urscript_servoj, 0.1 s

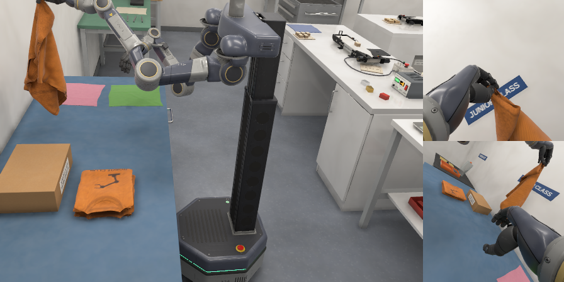R joints 16 29 28 102 63 -116 -59, 456 -246 1033, 29 41 -87, 50 71 50, 61, tips 15 10 124, 21 85 126, 4 85 125, -12 86 122, -28 88 109. L joints 5 90 -48 60 12 -40 41, 755 -16 1393, 84 -23 -50, -48 14 -87, 0, tips 12 -59 116, 23 -59 126, 2 -57 126, -12 -52 122, -28 -54 109. Torso joints 612. Base. Camera 384 1517 1727, -16 -84 -52, -99 15 7
servoj([0.2806, 0.5117, 0.4835, 1.7728, 1.0981, -2.0177, -1.0298]) # right
rq_move(94) # right
set_thumb([0.015, 0.010, 0.124]) # right
set_index([0.021, 0.085, 0.126]) # right
set_middle([0.004, 0.085, 0.125]) # right
set_ring([-0.012, 0.086, 0.122]) # right
set_little([-0.028, 0.088, 0.109]) # right
servoj([0.0840, 1.5719, -0.8371, 1.0435, 0.2117, -0.7065, 0.7158]) # left
rq_move(255) # left
set_thumb([0.012, -0.059, 0.116]) # left
set_index([0.023, -0.059, 0.126]) # left
set_middle([0.002, -0.057, 0.126]) # left
set_ring([-0.012, -0.052, 0.122]) # left
set_little([-0.028, -0.054, 0.109]) # left
set_torso([0.612])
set_base([0.000, 0.000, 0.0000])

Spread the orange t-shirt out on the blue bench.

servoj([0.2792, 0.5121, 0.4853, 1.7727, 1.0961, -2.0169, -1.0296]) # right
rq_move(91) # right
set_thumb([0.015, 0.008, 0.124]) # right
set_middle([0.004, 0.086, 0.125]) # right
set_ring([-0.012, 0.087, 0.122]) # right
servoj([0.0839, 1.5653, -0.8342, 1.0452, 0.2003, -0.7002, 0.7247]) # left
set_thumb([0.020, -0.076, 0.104]) # left
set_index([0.020, -0.036, 0.115]) # left
set_middle([0.005, -0.046, 0.120]) # left
set_base([0.000, 0.000, 0.0001])
